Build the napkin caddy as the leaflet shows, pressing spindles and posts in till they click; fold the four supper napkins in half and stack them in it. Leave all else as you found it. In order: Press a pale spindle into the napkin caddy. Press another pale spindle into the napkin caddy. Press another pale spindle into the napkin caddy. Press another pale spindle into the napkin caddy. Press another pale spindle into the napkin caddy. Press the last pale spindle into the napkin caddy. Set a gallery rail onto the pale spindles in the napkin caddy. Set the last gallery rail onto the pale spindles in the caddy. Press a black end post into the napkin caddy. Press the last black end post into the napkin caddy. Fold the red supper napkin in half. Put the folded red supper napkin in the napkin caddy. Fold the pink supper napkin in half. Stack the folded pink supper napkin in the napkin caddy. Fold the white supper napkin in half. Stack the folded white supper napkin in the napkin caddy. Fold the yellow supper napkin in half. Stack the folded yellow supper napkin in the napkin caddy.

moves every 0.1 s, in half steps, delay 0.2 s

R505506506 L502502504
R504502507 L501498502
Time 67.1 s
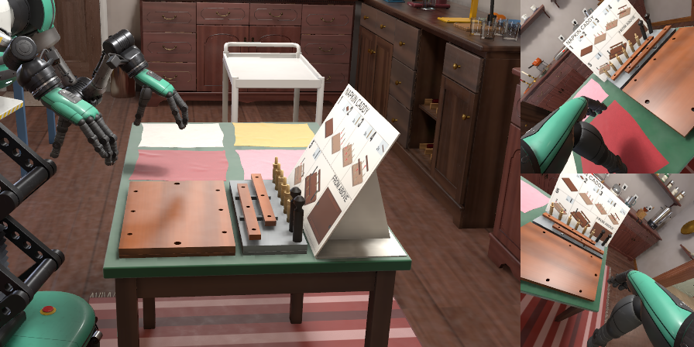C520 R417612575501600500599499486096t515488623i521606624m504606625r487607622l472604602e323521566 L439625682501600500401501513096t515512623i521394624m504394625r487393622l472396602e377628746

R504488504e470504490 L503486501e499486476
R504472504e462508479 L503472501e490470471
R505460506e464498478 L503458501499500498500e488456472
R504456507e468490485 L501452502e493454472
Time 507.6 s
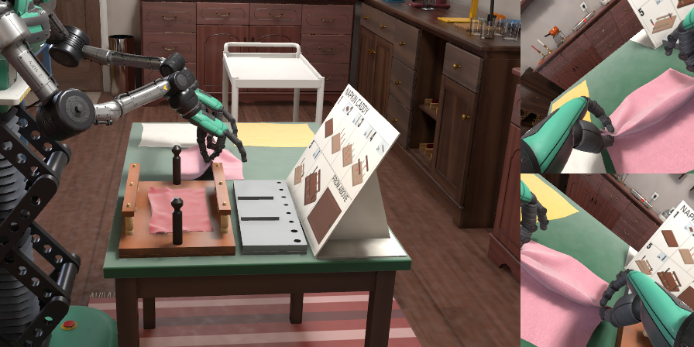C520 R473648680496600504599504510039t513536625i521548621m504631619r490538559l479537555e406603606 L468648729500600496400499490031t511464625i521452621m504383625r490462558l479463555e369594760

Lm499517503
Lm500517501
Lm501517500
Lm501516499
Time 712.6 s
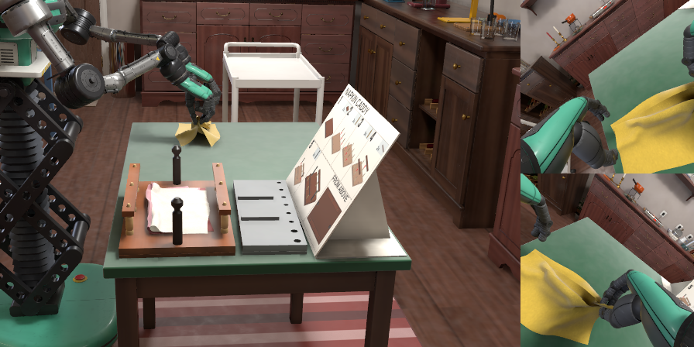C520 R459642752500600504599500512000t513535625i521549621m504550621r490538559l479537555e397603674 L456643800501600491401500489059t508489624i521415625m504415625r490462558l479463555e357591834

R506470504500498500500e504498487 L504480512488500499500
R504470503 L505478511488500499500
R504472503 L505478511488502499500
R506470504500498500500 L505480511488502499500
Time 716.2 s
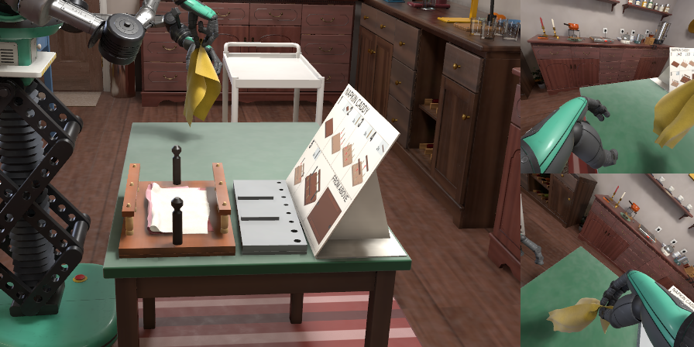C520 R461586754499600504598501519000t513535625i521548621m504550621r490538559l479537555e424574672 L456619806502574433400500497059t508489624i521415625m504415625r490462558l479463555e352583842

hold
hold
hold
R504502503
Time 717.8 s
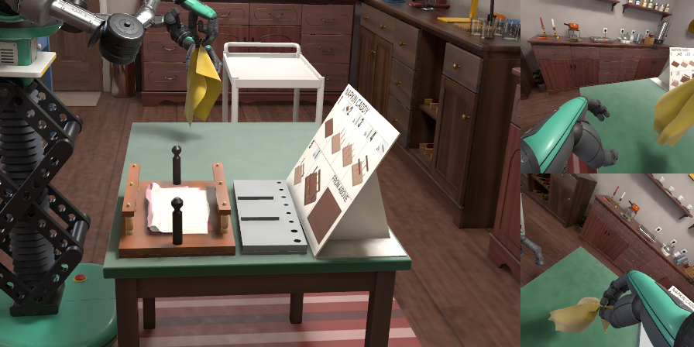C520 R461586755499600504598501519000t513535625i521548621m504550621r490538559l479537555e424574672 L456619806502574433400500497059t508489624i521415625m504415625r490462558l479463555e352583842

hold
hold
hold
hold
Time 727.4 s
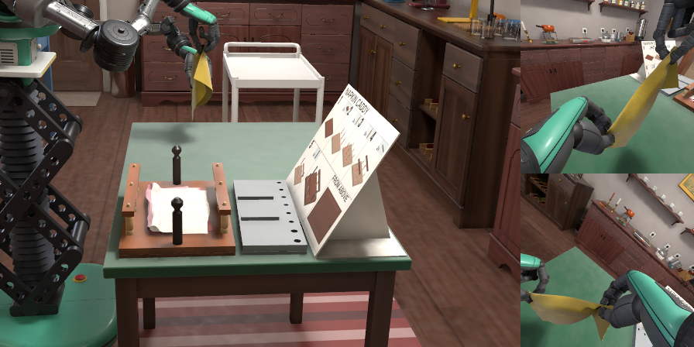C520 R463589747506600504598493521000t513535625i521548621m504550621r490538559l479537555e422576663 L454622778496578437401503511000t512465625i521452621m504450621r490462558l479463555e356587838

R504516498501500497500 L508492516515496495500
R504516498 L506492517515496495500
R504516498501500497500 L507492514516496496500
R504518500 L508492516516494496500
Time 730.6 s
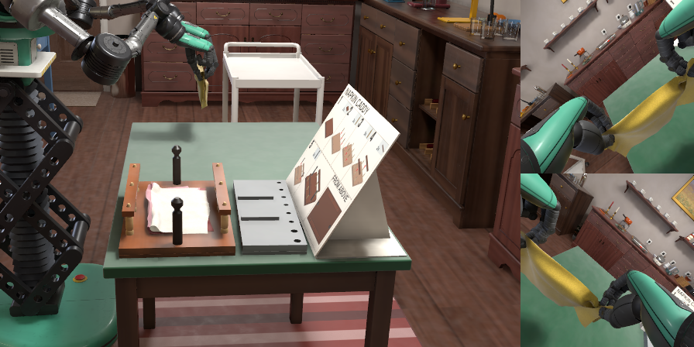C520 R462609751517598505596482523000t513535625i521548621m504550621r490538559l479537555e417584661 L457609796517599498401517501000t512465625i521452621m504450621r490462558l479463555e358581842

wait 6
R503506501503500501500 L505502502
R502508499504500503500 L507498501
R504510498506500504500 L506494499
R504512498511500504500 L506492499501500502500
R504516498513500504500 L505490497500498504500
R504518498513502504500 L507488496
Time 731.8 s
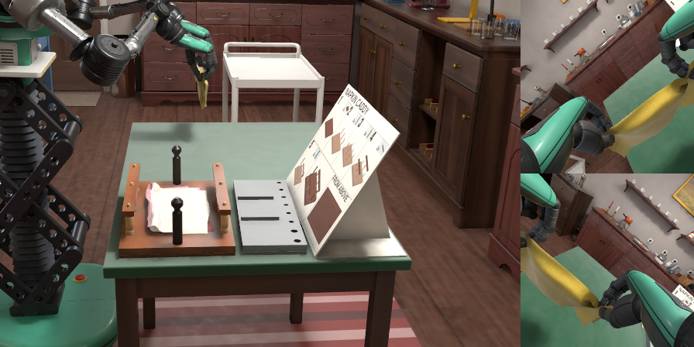C520 R462609750516598507596483522000t513535625i521548621m504550621r490538559l479537555e416584659 L457608796517599498401517501000t512465625i521452621m504450621r490462558l479463555e358580842

R503520496516502505500 L506486495499500503500
R504520498518502504500 L508484494499500503500
R502522499519502506500 L507482492500498504500
R502522499519502506500 L507484492500498504500
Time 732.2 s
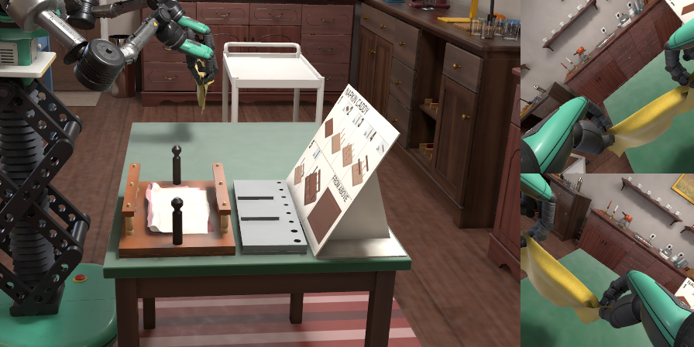C520 R462613750512597520597484519000t513535625i521548621m504550621r490538559l479537555e412588654 L457604794515599498401515500000t512465625i521452621m504450620r490462558l479463555e362580842

R502522499519502506500 L507484492
R503522501516502505500e480508470 L507484492499500503500
R504520503518502504500 L508484489498500505500
R504520503519502506500 L508486489
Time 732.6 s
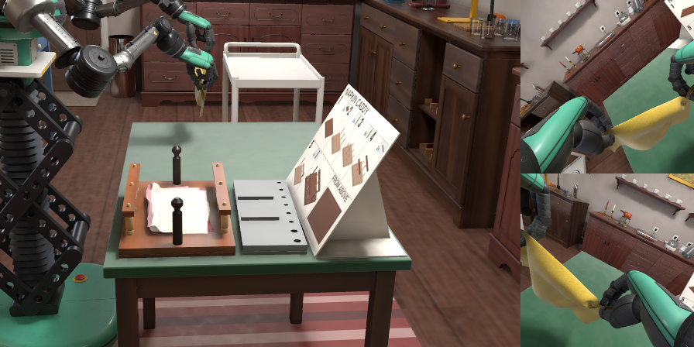C520 R462616750509595531598486516000t513535625i521548621m504550621r490538559l479537555e409590651 L458600793512599499401512500000t512465625i521452621m504450620r490462558l479463555e364580841

R503520501519502506500 L508486489499498503500
R502520504519502506500 L507486487499498503500
R502520504517502507500 L506486486500500504500
R502520504517502507500 L508486485500500504500
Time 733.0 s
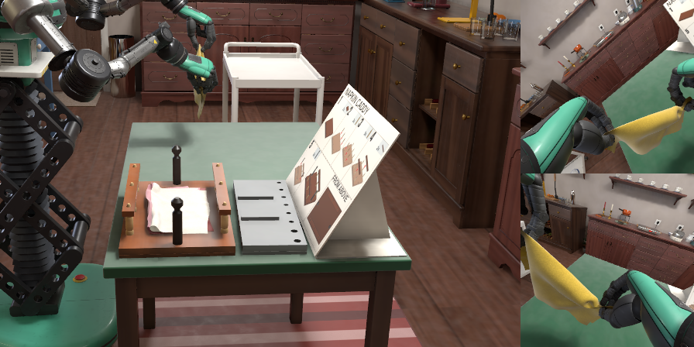C520 R461619751506590544598488512000t513535625i521548621m504550621r490538559l479537555e406591648 L458597790510599498400510499000t512465625i521452621m504451620r490462558l479463555e368581839

R503520505518502504500 L508488485498498505500
R503520505518502504500 L509488487
R503518505519502506500 L508488485499500503500
R502518508519502506500 L507488483499500503500
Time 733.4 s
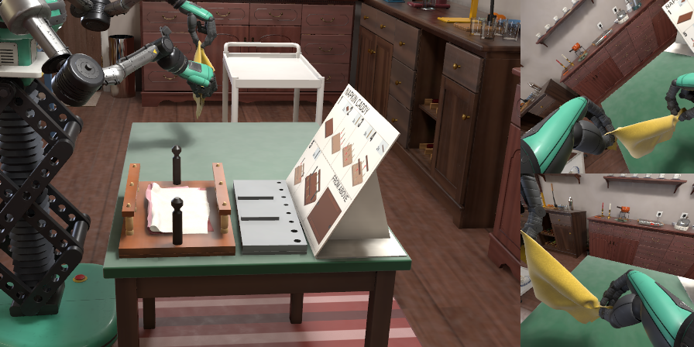C520 R461622752503583555599491509000t513535625i521548621m504550621r490538559l479537555e402594647 L458593787507600498400507498000t512465625i521452621m504451620r490462558l479463555e373581837

R502518508518502504500 L507488483500500504500
R500518509519502506500 L509490482500500504500
R503516510519502506500 L509490482499498503500
R503516510516502505500 L506490481497498504500
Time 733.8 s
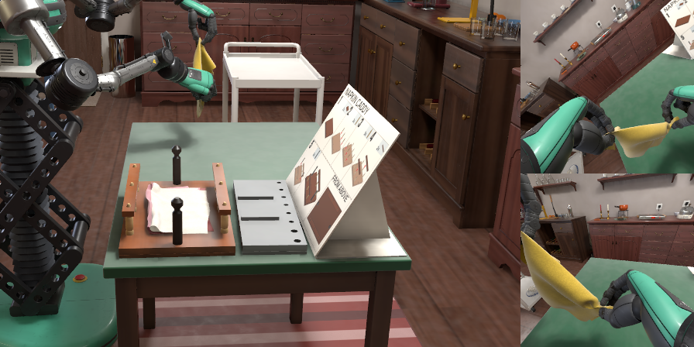C520 R461625754501575566600493506000t513535625i521548621m504550621r490538559l479537555e399596646 L459590783504600498400504498000t512465625i521452621m504451620r490462558l479463555e378581834

R500514509516502505500 L506492481
R500516509516502505500 L507494483500500504500
R502514508513502504500 L508494485
R502512508511500504500 L507496487499500503500
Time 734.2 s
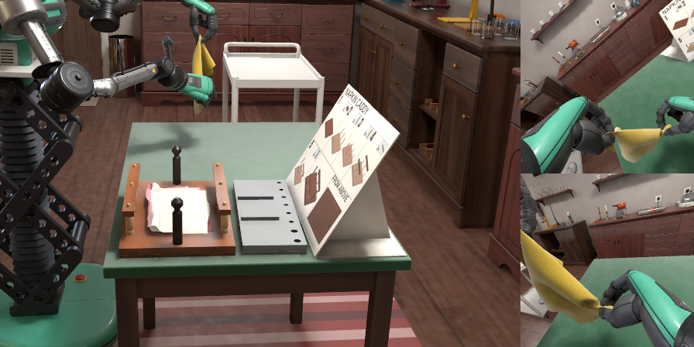C520 R460627756499564577600497504000t513534625i521548621m504550621r490538559l479537555e395599647 L459588779502600497400502497000t512465625i521452621m504451620r490462558l479463555e383580831

R503508505508500503500 L506500490
R503508505506500504500 L505500493
hold
hold
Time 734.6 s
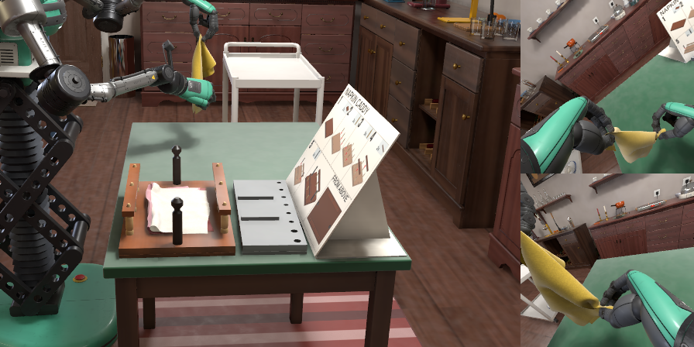C520 R460628757498559581600499503000t513534625i521548621m504550621r490538559l479537555e394600647 L460587776500600497400500497000t512465625i521452621m504451620r490462558l479463555e385580830

hold
R503504501500500500500
hold
L506500499
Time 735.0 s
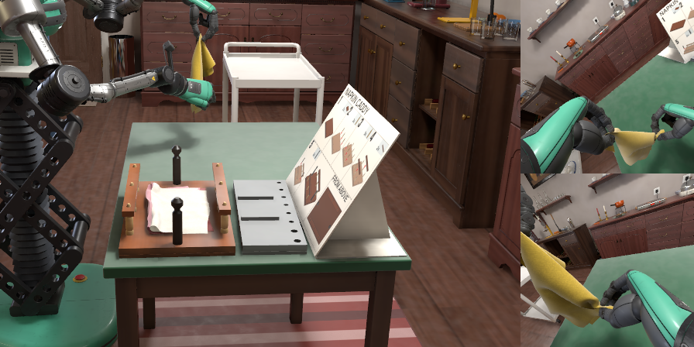C520 R460628758498557582600500503000t513534625i521548621m504550621r490538559l479537555e394600647 L460587776500600497400500497000t512465625i521452621m504451620r490462558l479463555e385580829

hold
hold
hold
R504506503
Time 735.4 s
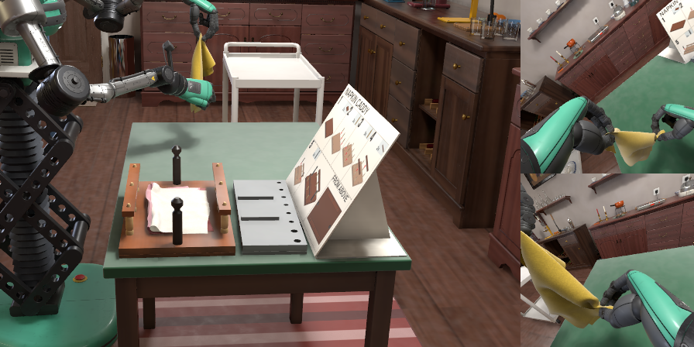C520 R460628757498557582600500503000t513534625i521548621m504550621r490538559l479537555e394600647 L460586776500600497400500497000t512465625i521452621m504451620r490462558l479463555e385580829

hold
hold
Rt499491499i500513504m500511503
Rt498480500i500511503m500510502
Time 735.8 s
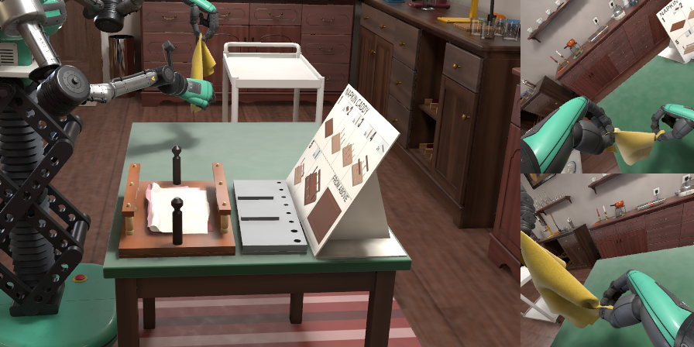C520 R460628758498557582600500503000t513534625i521548621m504550621r490538559l479537555e394600647 L460586776500600497400500497000t512465625i521452621m504451620r490462558l479463555e385580829

Rt497479499i500512503m500510502
Rt498483499i500512502m500511502
Rt499492499i500512502m500511502
Ri500512501m500511501
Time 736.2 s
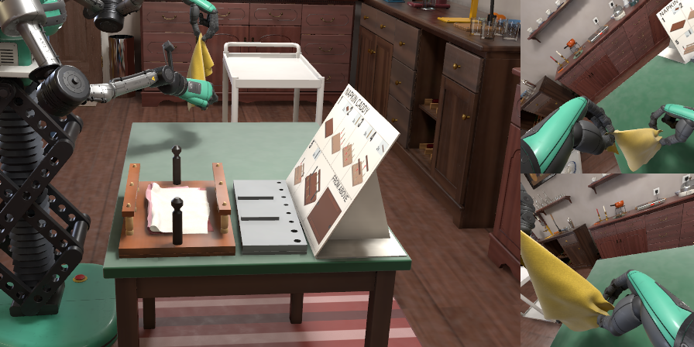C520 R460628758498557582600500503030t511516624i521561624m504561623r490538559l479537555e394600647 L460586776500600497400500497000t512465625i521453621m504451620r490462558l479463555e385580829

Ri500512500m500511501
Ri500511500m500511500
Ri500511500m500512500
hold
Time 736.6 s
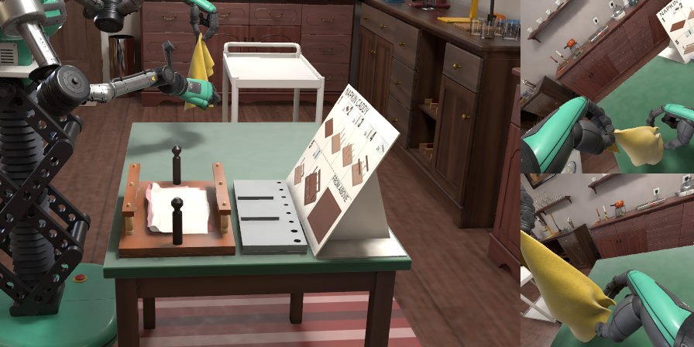C520 R460628758498557582600500503049t511510624i521575626m504574625r490538559l479537555e394600647 L460586776500600497400500497000t512465625i521453621m504451620r490462558l479463555e385580829

hold
hold
hold
hold
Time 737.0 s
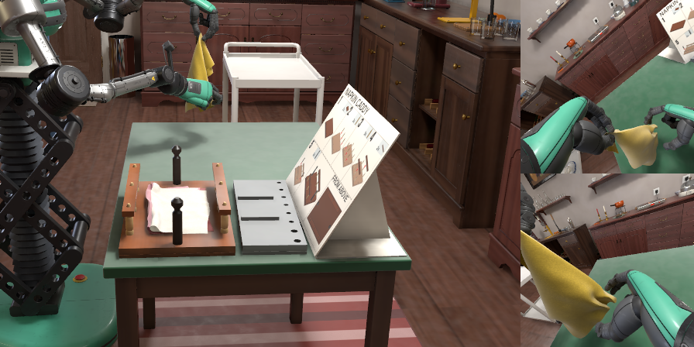C520 R460628758498557582600500503060t510510624i521586626m504586625r490538559l479537555e394600647 L460586776500600497400500497000t512465625i521453621m504451620r490462558l479463555e385580829

R503506501e483502484
R503508501
hold
hold
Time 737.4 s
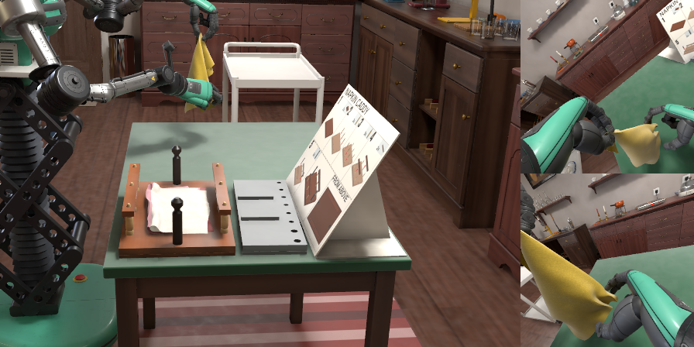C520 R460628757498557582600500503060t510510624i521586626m504586625r490538559l479537555e394599647 L460586776500600497400500497000t512465625i521453621m504451620r490462558l479463555e385580829

hold
hold
hold
hold
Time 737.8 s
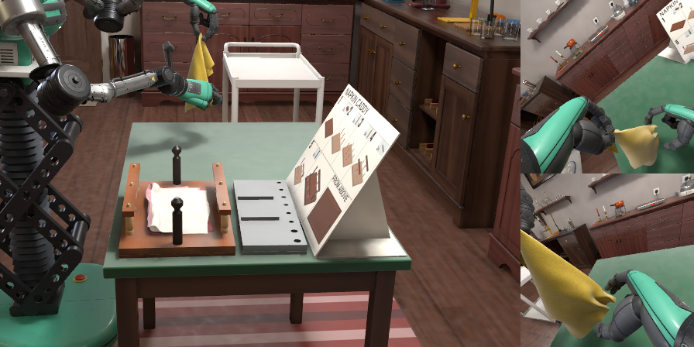C520 R460628758498557582600500503060t510510624i521586626m504586625r490538559l479537555e394599647 L460586776500600497400500497000t512465625i521453621m504451620r490462558l479463555e385580829

R504502498
R504500494
R504496489
R503494485
R503492480
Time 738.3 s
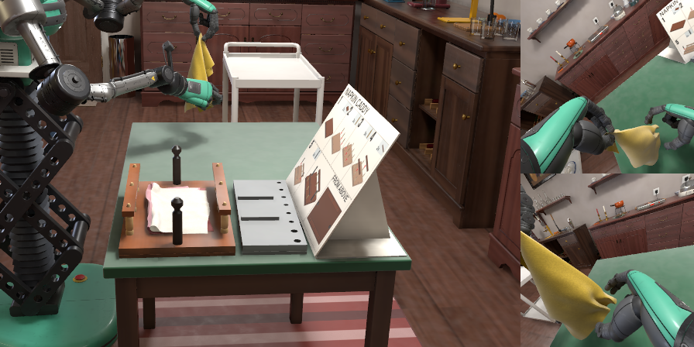C520 R460627756498557582600500503060t510510624i521586626m504586625r490538559l479537555e394599645 L460586776500600497400500497000t512465625i521453621m504451620r490462558l479463555e385580829

R505490479
R505488479
R505488479
R504490482
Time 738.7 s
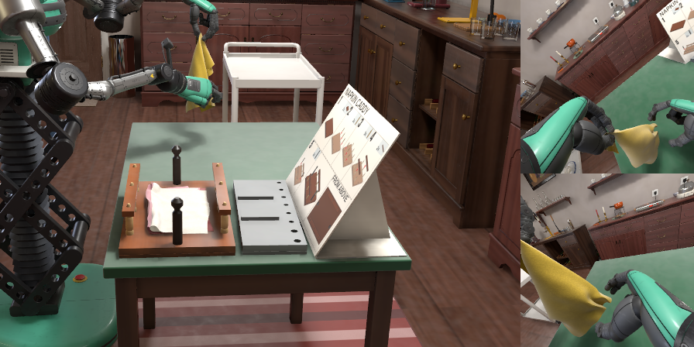C520 R460625753498557582600500503060t510510624i521586626m504586625r490538559l479537555e394597642 L460586776500600497400500497000t512465625i521453621m504451620r490462558l479463555e385580829

R505494484
R504496489
R504500494
hold
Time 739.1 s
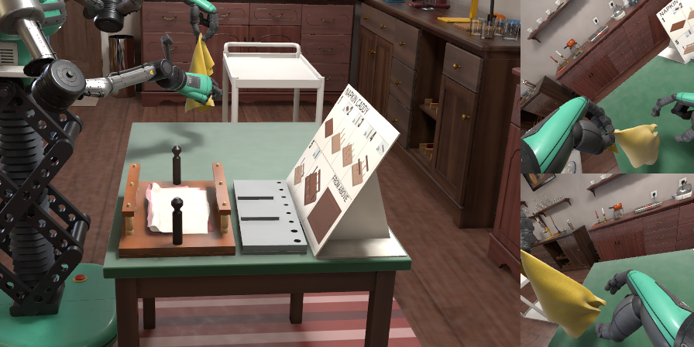C520 R460621748498557582600500503060t510510624i521586626m504586625r490538559l479537555e394595638 L460586776500600497400500497000t512465625i521453621m504451620r490462558l479463555e385580829

R504504500
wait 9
R504506503
R503508505503502501500
R504510507
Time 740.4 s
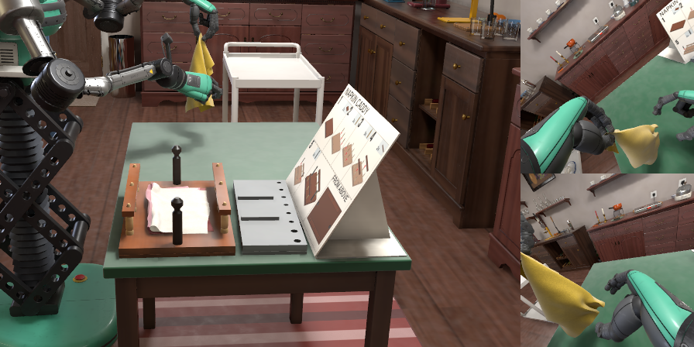C520 R460621747498557582600500503060t510510624i521586626m504586625r490538559l479537555e394594637 L460586776500600497400500497000t512465625i521453621m504451620r490462558l479463555e385580829

R505510509504504500500
R504510512504504500500
R505512513505504502500
R505512513507504501500
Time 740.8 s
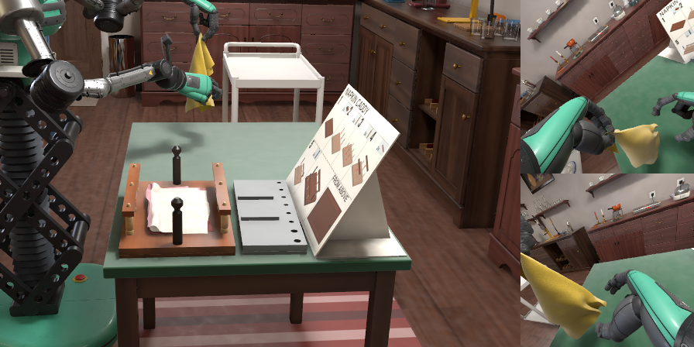C520 R460621749499555583600500501060t510510624i521586626m504586625r490538559l479537555e393596639 L460586776500600497400500497000t512465625i521453621m504451620r490462558l479463555e385580829

R503514514507504501500
R502512513506506499500
R504512512506506499500
R503512514504504500500
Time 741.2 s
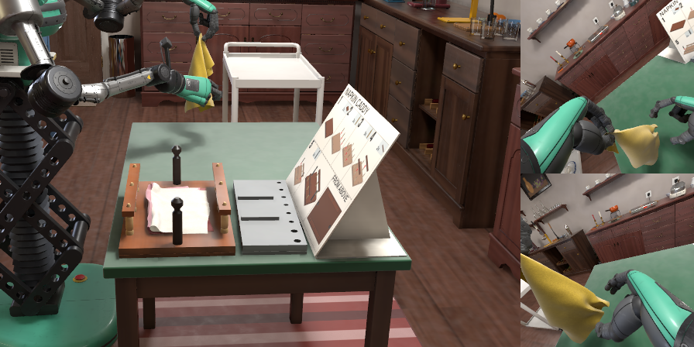C520 R460623752502551586600500497060t510510624i521586626m504586625r490538559l479537555e389600643 L460586776500600497400500497000t512465625i521453621m504451620r490462558l479463555e385580829

R504512516505504502500
R505514518
R504516521502500499500
R502516521
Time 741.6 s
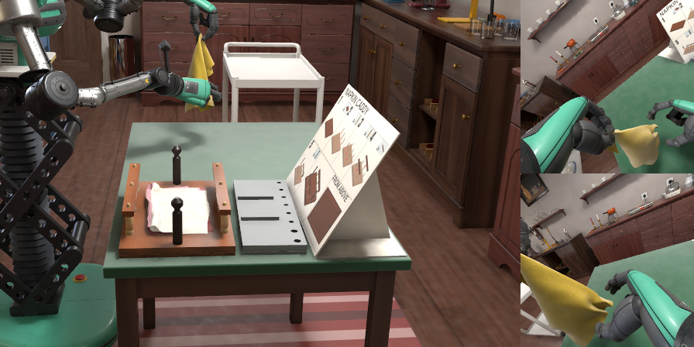C520 R460624754505548588600500494060t510510624i521586626m504586625r490538559l479537555e387603646 L460586776500600497400500497000t512465625i521453621m504451620r490462558l479463555e385580829

R502516521e480510505
R505514520
R505512518
R504510512
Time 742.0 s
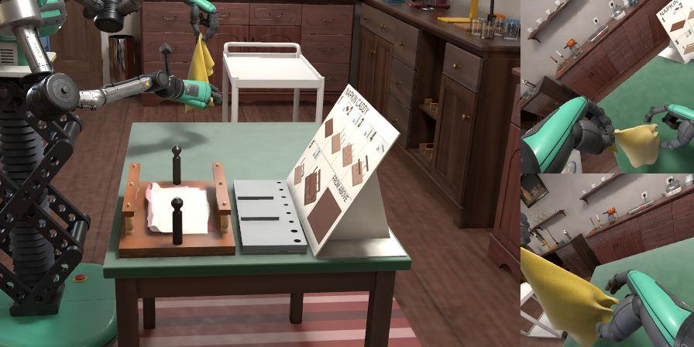C520 R461627758506547588600500494060t510510624i521586626m504586625r490538559l479537555e387604650 L460586776500600497400500497000t512465625i521453621m504451620r490462558l479463555e385580829

R504508507
hold
R504506503
R504506503
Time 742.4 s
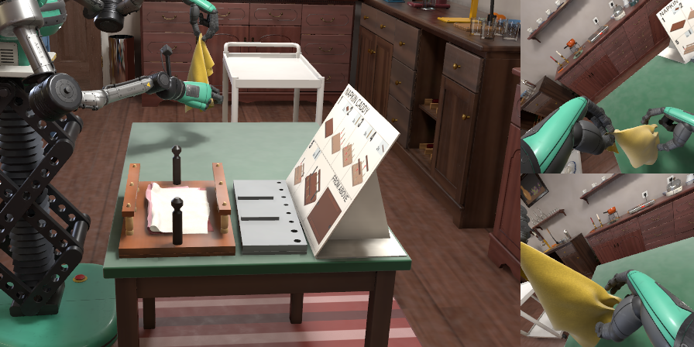C520 R461628761506547588600500494060t510510624i521586626m504586625r490538559l479537555e387605652 L460586776500600497400500497000t512465625i521453621m504451620r490462558l479463555e385580829

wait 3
Rt503518501i500486500m500489501
Rt502519502i502493502m498493503
Rt502519500i502486499m499489500
Rt502515499i501486498m500488498
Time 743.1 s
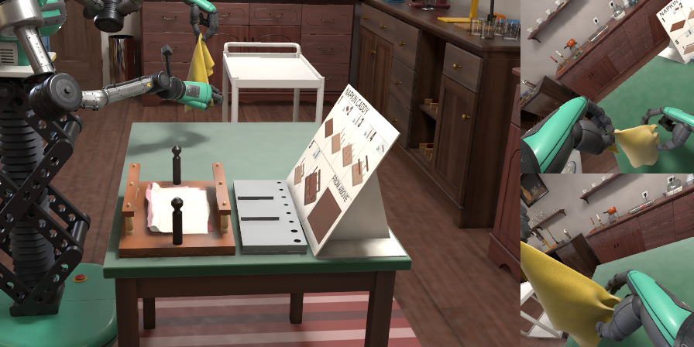C520 R461628761506547588600500494054t511514624i521583626m504583626r490538559l479537555e387605653 L460586776500600497400500497000t512465625i521453621m504451620r490462558l479463555e385580829

Ri499485497m501487497
Ri499488498m500489498
Ri499489498m500489498
Ri499489497m500489498
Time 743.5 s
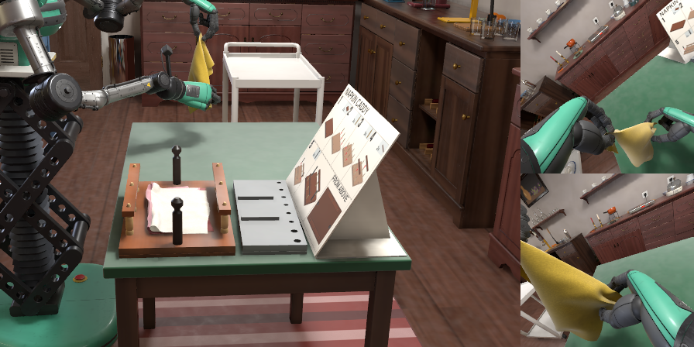C520 R461628761506547588600500494015t514536624i522564625m504568625r490538559l479537555e387605653 L460586776500600497400500497000t512465625i521453621m504451620r490462558l479463555e385580829

Ri499489496m501489497
Ri499492497m501491497
hold
hold
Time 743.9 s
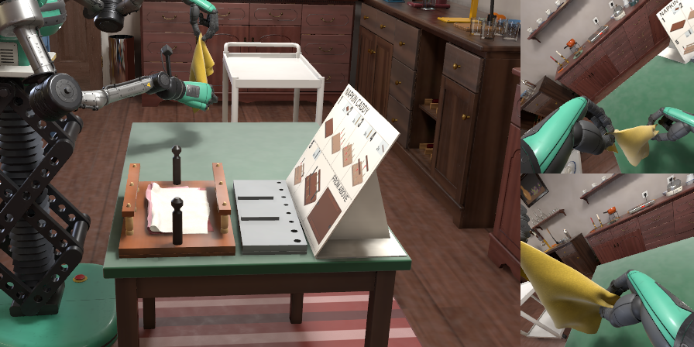C520 R461628761506547588600500494000t514537624i521551622m504554622r490538559l479537555e387605653 L460586776500600497400500497000t512465625i521453621m504451620r490462558l479463555e385580829

hold
hold
hold
hold
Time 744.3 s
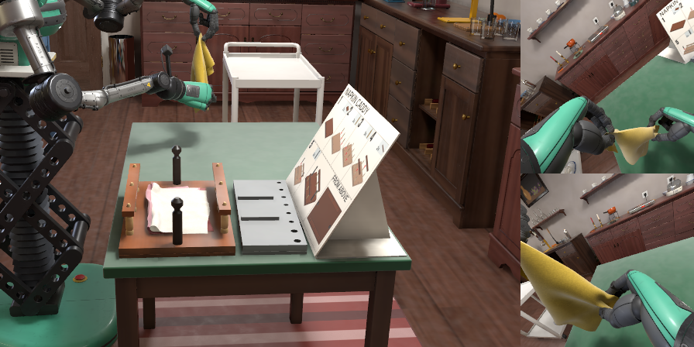C520 R461628761506547588600500494000t514536625i520548621m505549620r490538559l479537555e387605653 L460586776500600497400500497000t512465625i521453621m504451620r490462558l479463555e385580829

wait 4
R503504501498500501500 L504502503
R504504498496500500500 L504504504
R505502497492498497500 L504506507499500498500
R505502497489498496500 L505506511500500496500
R505500497488498495500 L505506513
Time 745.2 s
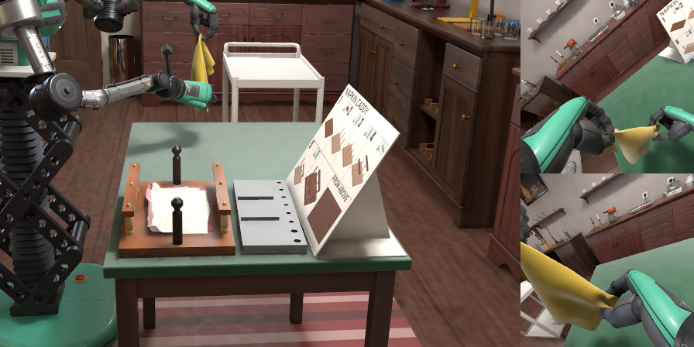C520 R461628760506550586600499494000t514536625i520548621m505549620r490538559l479537555e388605652 L460587777501600497400501497000t512465625i521453621m504451620r490462558l479463555e384580830

R506500495486498494500 L504508516500502496500
R505498493484498495500 L505510518502502495500
R507498492481498494500 L505510518502500495500
R508496494481498494500 L505512518500500496500
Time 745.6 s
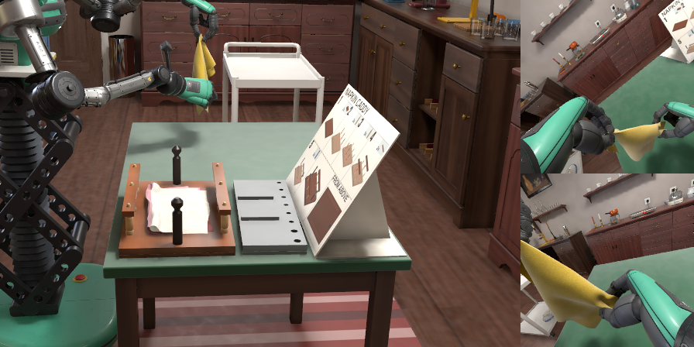C520 R462627759507557582600495495000t514536625i520548621m505549620r490538559l479537555e389604652 L460588779504600497400504498000t512465625i521453621m504451620r490462558l479463555e382580832

R506496495481498494500 L505512518499502494500
R506496495481498494500 L503512519501500493500e460488532
R506494495481498494500 L505512518502500495500
R507494496483498493500 L505514518500502496500
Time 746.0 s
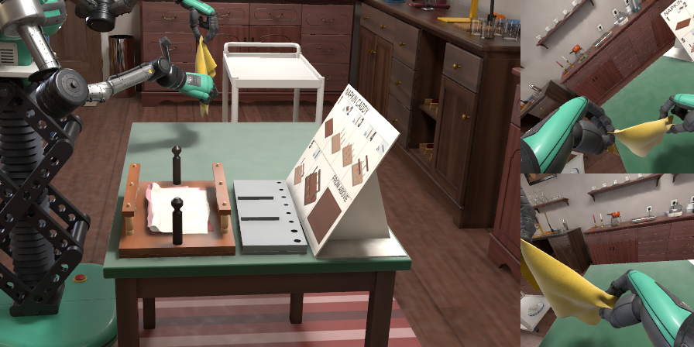C520 R463625757509567573599489497000t514536625i520548621m505549620r490538559l479537555e392602651 L460589783508600498400508499000t512465625i521453621m504451620r490462558l479463555e377581834

R507494496482498491500 L505514520499502494500
R507494496481498494500 L505514518501500493500
R507492496481498494500 L505516518502500495500
R507492496481498494500 L505516515502500495500
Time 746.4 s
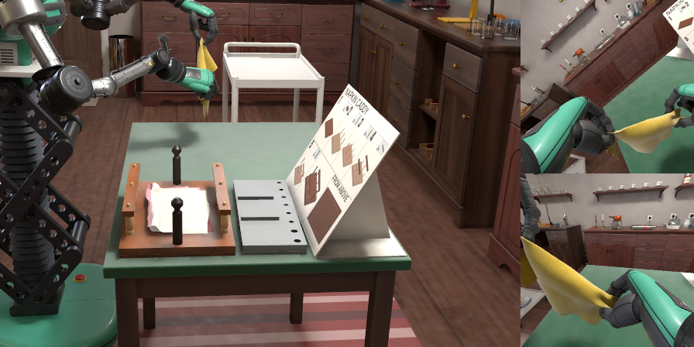C520 R463623755513577562598483501000t514536625i520548621m505549620r490538559l479537555e395600651 L460592788514599499401514500000t512465625i521453621m504451620r490462558l479463555e371580838

R505492497481498494500i500497499e506492490 L505516515501500493500
R506490499483498493500e509492491 L505516515499500494500
R506492499483498493500 L505516515500500496500
R506492499481498494500 L505518515502500495500
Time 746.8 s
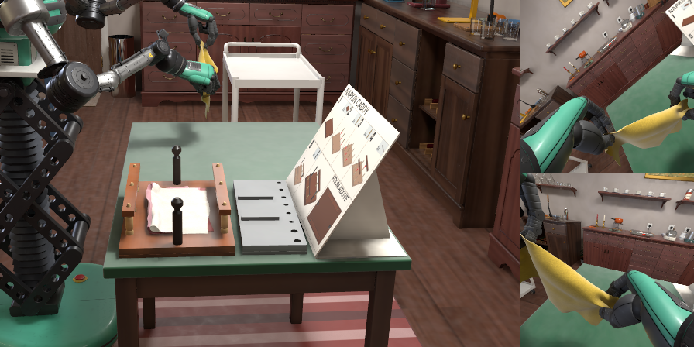C520 R464621754516583553598479504000t514535625i520548621m505549620r490538559l479537555e398599651 L460595791517598499402517500000t512465625i521453621m504451620r490462558l479463555e368580840

R507490501481498494500 L505518515501502493500
R507490501480498492500 L505520515499502494500
R507488501480498492500 L505520515500500496500
R505488502481498494500 L506520512502500495500
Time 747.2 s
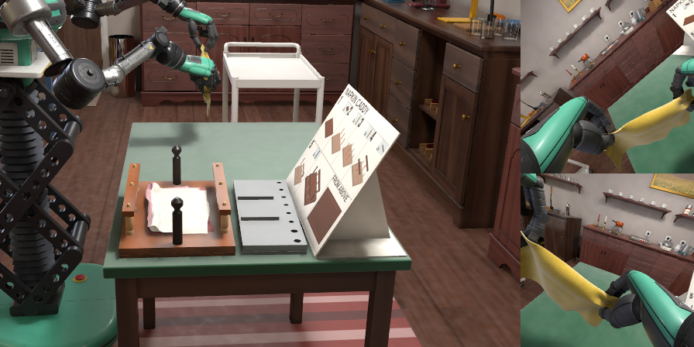C520 R465618753521589540596474510000t514535625i520548621m505549620r490538559l479537555e402596654 L460598794522598499402522502000t512465625i521453621m504451620r490462558l479463555e362579842

R505490502481498494500 L506520512501500493500
R506490504481498494500 L506520512501500493500
R506488504483498493500 L506520512502500495500
R506488504483498493500 L506522512500500496500
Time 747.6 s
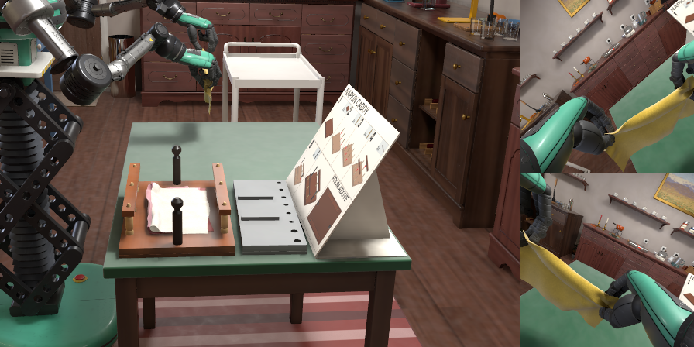C520 R466615752524593529595471514000t514535625i520548621m505549620r490538559l479537555e405595656 L461602796526597500403526502000t512465625i521453621m504451620r490462558l479463555e360579843

R504488504481498494500 L505520511499500494500
R505488506481500494500 L507520510502500495500
R505490506484500495500 L507518510502500495500
R505492506487498496500 L506518508500500496500
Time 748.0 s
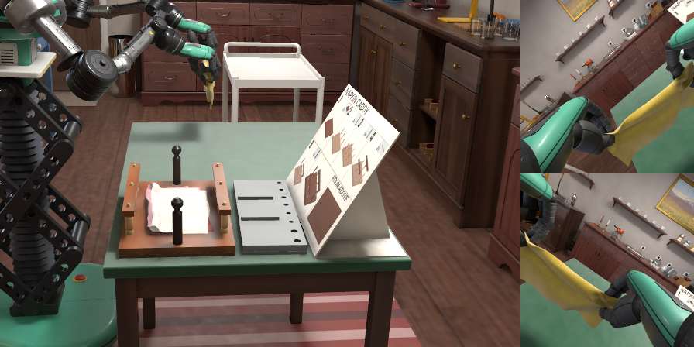C520 R466612753529594517593468519000t513535625i520548621m505549620r490538559l479537555e408593659 L461605798530595500405530503000t512465625i521453621m504451620r490462558l479463555e356580844

R504496504488498495500e507490501 L505514506
R505498502491500496500 L507512505501500497500
R504498503495500498500 L507510505
hold
